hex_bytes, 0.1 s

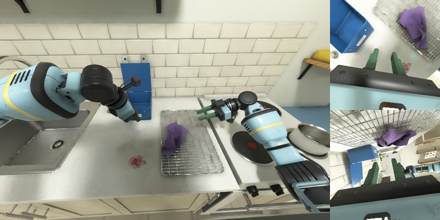R 175 371 403, -93 38 -4, 4 1 -100, 35. L -121 313 338, 23 89 41, 52 24 -82, 34. Base. Head -3 40. Camera 1404, 0 64 76, 100 0 0

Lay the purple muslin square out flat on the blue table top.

7E183A7BB8057C67FBA7582B84E83276B7FC759B87800800800800800
